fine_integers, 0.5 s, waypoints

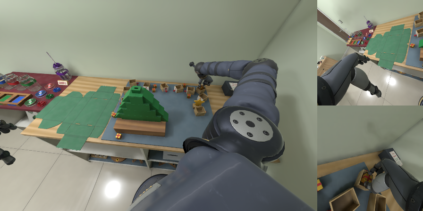R 371 -752 68, 0 0 -100, -24 -97 0, 11, tips 16 29 124, 16 64 125, 6 45 63, -10 43 56, -22 41 51. L 460 180 332, 0 0 -100, -100 0 0, 96, tips 15 12 123, 21 -106 124, 4 -106 125, -13 -107 122, -28 -104 102. Base. Head -42 50. Camera 107 -52 616, 48 -43 -77, -67 -74 0
37086,-75165,6799,-31170,3843,-65,1080,1609,2901,12406,1621,6415,12518,631,4547,6297,-1020,4267,5610,-2208,4140,5103,45957,17971,33201,22218,-22197,-2,9600,1506,1198,12309,2108,-10565,12424,399,-10620,12530,-1252,-10689,12154,-2813,-10438,10221,0,0,0,-7303,8713

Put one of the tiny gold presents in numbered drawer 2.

37094,-75158,6821,-31171,3839,-62,3421,1226,558,12414,1568,6974,12494,632,4549,6288,-1030,4286,5575,-2179,4139,5107,45965,17984,33194,22218,-22196,-1,9600,1506,1198,12309,2108,-10565,12424,399,-10620,12530,-1252,-10689,12154,-2813,-10438,10221,0,0,-5,-7301,8708
